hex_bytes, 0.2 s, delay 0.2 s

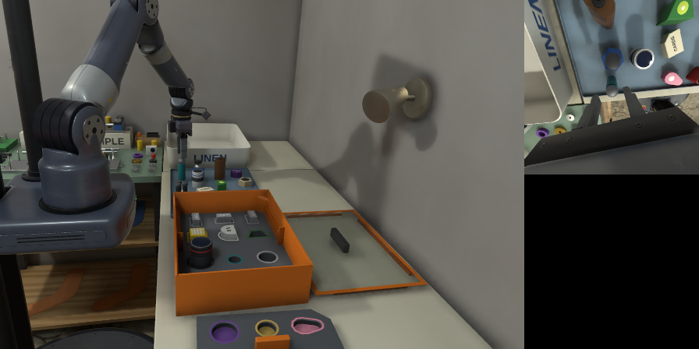R -254 426 1278, 0 100 -1, 40 -1 -92, 43. Base. Camera 533, 2 36 93, 100 -7 0

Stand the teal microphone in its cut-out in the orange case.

7F97F98E88008008009B1800800800
